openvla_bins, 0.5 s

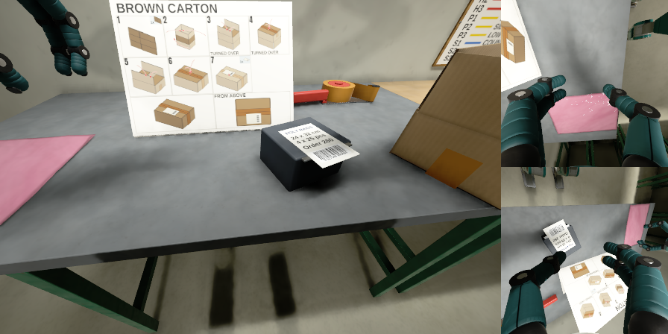R 137 -190 135, -50 70 52, -86 -31 -41, 55, tips 0 -37 146, 12 36 147, -12 35 147. L -248 -118 211, -1 76 65, -3 65 -76, 55, tips 0 37 145, 12 -35 146, -12 -36 147. Base. Head -7 40. Camera 236, 0 -76 -65

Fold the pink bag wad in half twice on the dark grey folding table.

128 128 128 128 128 128 112 128 128 128 128 128 128 128 128 128 128 128 128 128 128 128 112 128 128 128 128 128 128 128 128 128 122 197 128 128 128
